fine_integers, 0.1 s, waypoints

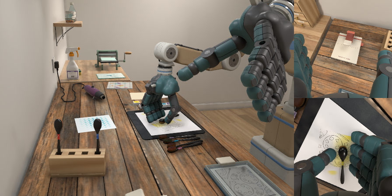R 605 -83 41, 1 -1 -100, 62 -79 1, 31, tips 0 -29 180, 43 28 184, 14 28 184, -14 28 184, -43 28 184. L 659 433 321, 74 23 -63, 29 -96 -1, 156, tips 0 97 180, 43 -93 183, 14 -93 183, -14 -93 183, -43 -93 183. Camera 904 857 433, -23 -92 -30, -97 23 3
60501,-8302,4072,29616,10231,68,3110,0,-2939,18011,4273,2751,18377,1424,2751,18377,-1425,2751,18377,-4273,2751,18377,65861,43335,32051,-26864,-3851,-12849,15640,0,9661,18023,4273,-9338,18343,1424,-9338,18343,-1425,-9338,18343,-4273,-9338,18343

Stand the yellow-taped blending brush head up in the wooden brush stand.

60500,-8312,3872,29618,10226,67,3226,0,-3079,18033,4273,2739,18386,1424,2739,18386,-1424,2739,18386,-4273,2739,18386,65873,43372,32065,-26867,-3854,-12853,15640,0,9662,18022,4273,-9340,18342,1425,-9340,18342,-1424,-9340,18342,-4273,-9340,18342
